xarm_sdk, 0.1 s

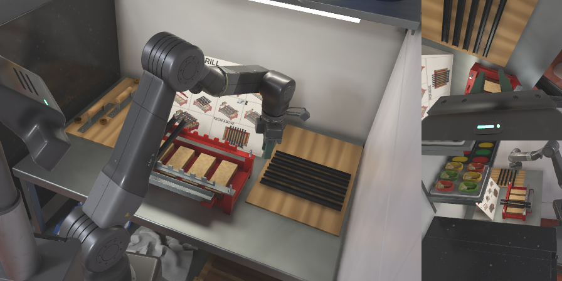R 488 -376 173, 1 0 -100, -98 -17 -1, 30. Base. Camera -506 -308 982, 78 8 -62, 15 -99 6
arm.set_servo_cartesian([488.2, -376.1, 173.2, -179.3, -0.2, -80.0])
arm.set_gripper_position(233)
base.move(0.0, 0.0, 0.0)

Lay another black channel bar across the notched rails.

arm.set_servo_cartesian([486.6, -425.7, 168.0, -179.3, -0.1, -89.0])
base.move(0.0, -0.2, 0.0)
